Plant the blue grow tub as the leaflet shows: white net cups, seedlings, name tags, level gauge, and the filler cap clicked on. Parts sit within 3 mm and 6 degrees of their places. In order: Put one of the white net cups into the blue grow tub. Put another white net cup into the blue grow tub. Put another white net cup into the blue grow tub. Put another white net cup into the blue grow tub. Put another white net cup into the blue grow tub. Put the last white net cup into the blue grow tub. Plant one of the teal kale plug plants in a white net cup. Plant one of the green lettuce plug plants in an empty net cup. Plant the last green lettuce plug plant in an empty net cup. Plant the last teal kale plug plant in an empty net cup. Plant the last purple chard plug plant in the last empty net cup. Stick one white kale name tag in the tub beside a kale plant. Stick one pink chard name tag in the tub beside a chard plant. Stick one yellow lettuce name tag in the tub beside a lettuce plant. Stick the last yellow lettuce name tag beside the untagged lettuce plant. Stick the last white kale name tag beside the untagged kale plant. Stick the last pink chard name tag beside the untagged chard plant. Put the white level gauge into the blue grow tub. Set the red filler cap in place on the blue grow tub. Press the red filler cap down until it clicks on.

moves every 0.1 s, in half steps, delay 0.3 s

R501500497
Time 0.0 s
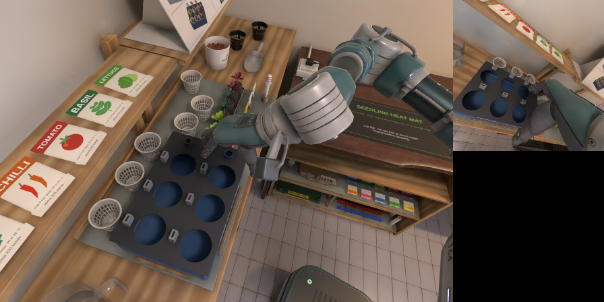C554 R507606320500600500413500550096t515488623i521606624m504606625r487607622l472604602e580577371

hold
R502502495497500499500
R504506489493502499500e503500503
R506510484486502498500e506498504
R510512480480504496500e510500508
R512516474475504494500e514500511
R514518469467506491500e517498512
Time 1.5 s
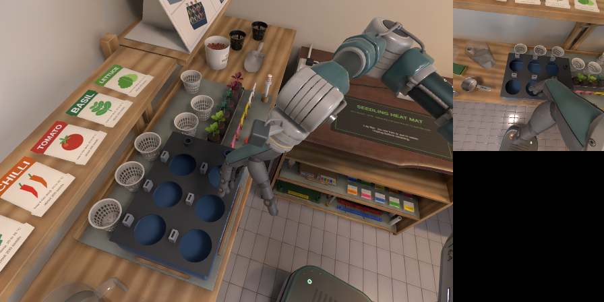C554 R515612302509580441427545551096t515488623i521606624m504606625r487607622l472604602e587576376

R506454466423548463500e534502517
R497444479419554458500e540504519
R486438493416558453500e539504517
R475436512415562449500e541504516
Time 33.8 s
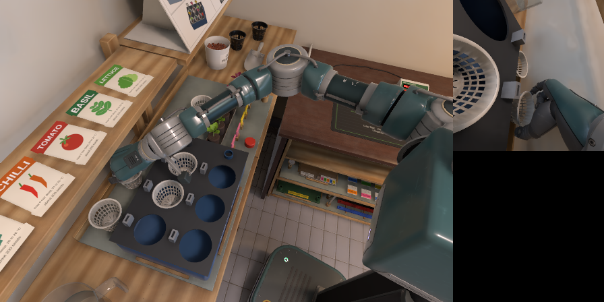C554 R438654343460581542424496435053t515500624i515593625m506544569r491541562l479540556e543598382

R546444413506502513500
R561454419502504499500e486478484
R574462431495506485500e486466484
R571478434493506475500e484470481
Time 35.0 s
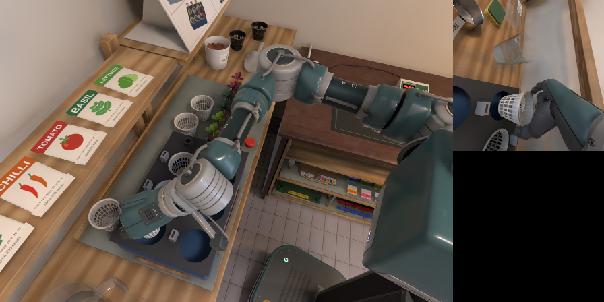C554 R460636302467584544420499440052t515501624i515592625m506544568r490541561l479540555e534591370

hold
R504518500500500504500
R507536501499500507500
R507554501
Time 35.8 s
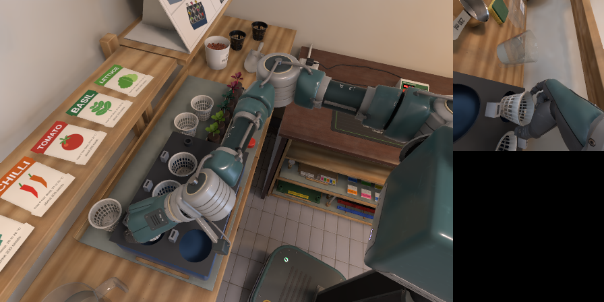C554 R461645303465583543420497440052t515501624i515592625m506544568r490541561l479540555e535596371

R501512497
hold
R500502500t503506501i500495501r500500499
hold
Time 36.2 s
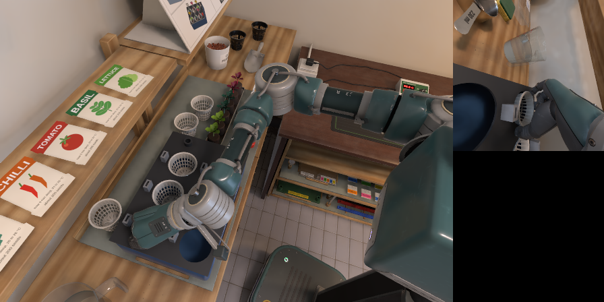C554 R461653303464583543420497440052t514501624i515592625m506544568r490541561l479540555e535602370

hold
Rt502504500i500497500
Rt501501500i500499500
Rt500499500i500501500
Rt500499500i500501500
Rt500498500i500502500
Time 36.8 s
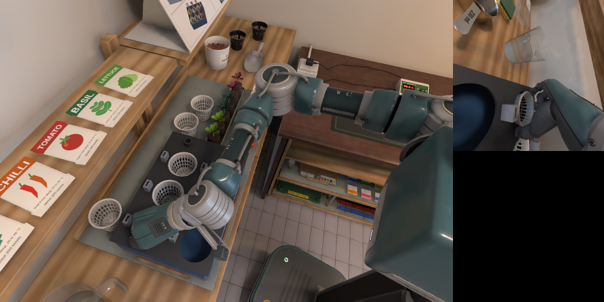C554 R461653303465583543420497440052t514501624i515592625m506544568r490541561l479540555e535602370

Rt501497500i500503500
Rt501494500i500506500m500500501r500500501l500500501
Rt502490499i500510499m500500503r500500502l500500502
Rt502488497i500509498m500500504r500499503
Rt502490497m500500504r500499503l500500502
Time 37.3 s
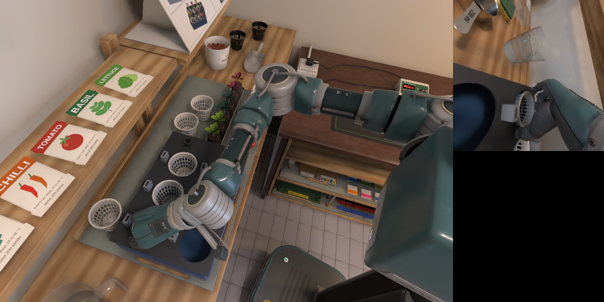C554 R461653303465583543420497440056t513499624i515595625m506544568r490541561l479540555e535602370

Rt501497499r500499503
Rt500501501r500500502l500500501
Rm500500501
Rr500500501l500499501
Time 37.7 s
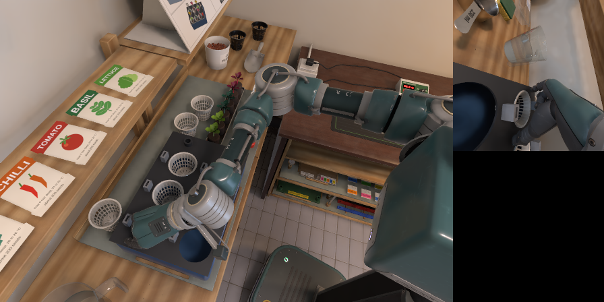C554 R461653303465583543420497440073t515486622i515605624m506544572r490540564l478540557e536602370

hold
hold
Rt500501500l501500501
hold
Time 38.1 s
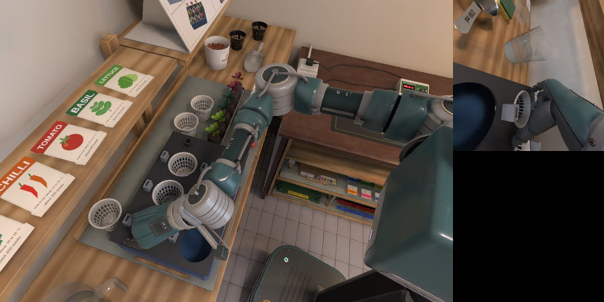C554 R461653303464583543420497440073t515487623i515606623m506544574r490540566l478539559e536602370

hold
hold
hold
hold
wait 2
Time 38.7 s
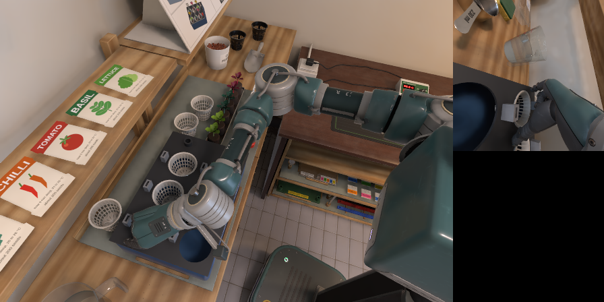C554 R461653303464583543420497440072t515488623i515606623m506544574r490540566l479539560e536602370

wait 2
R499498498
R490486502500498500500e499486503
R477472506502496499500e496474502
R449474519502492499500e496474500
R425486528502486499500e493480494
R410494535503484501500e490484487
R410502533503484501500
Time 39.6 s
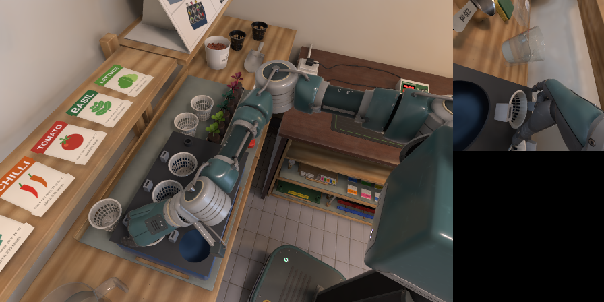C554 R458651304464583543421497439072t515488623i515606623m506544574r490540566l479540560e535600370

R416516532500486500500
R427528527500488500500e490528469
R448534520497490499500e494540472
R468534512497492497500e496534478
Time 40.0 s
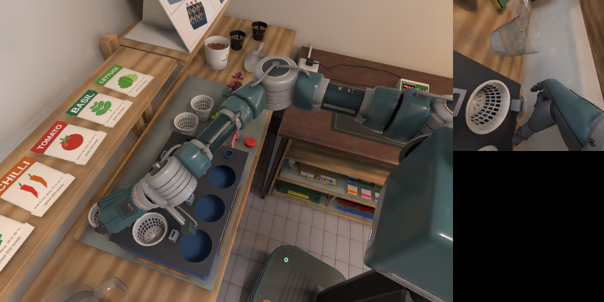C554 R441649310460582541427499431072t515488623i515606623m506544574r490540566l479540560e533596367

R485522507
R496508502
R503502497
hold
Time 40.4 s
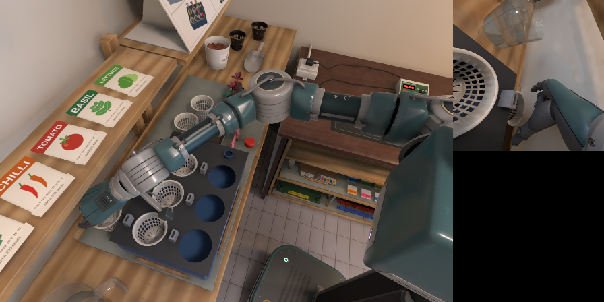C554 R429656315459584536433499426072t515488623i515606623m506544574r490540566l479540560e531602362

hold
hold
hold
hold
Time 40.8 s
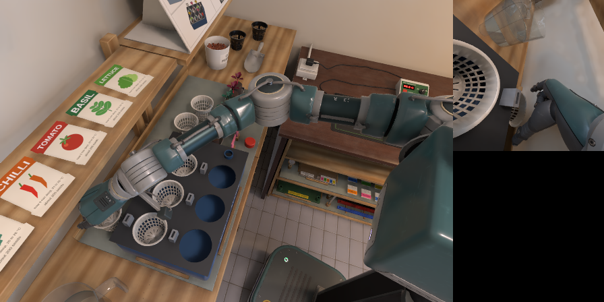C554 R428657315459584536433499426072t515488623i515606623m506544574r490540566l479540560e531603361

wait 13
R504510498t500503501i500496501
R504520500i500497501
R502526499501500497500
R502524499
R501516497500500500500
R502508499
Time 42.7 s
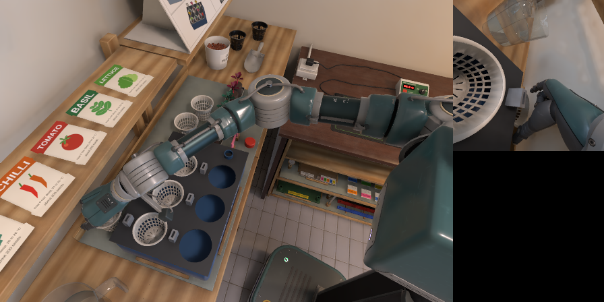C554 R428660316459584536433499426068t515490624i515603624m506544574r490540566l479540560e531604361

hold
hold
hold
Rt500506501i500491501
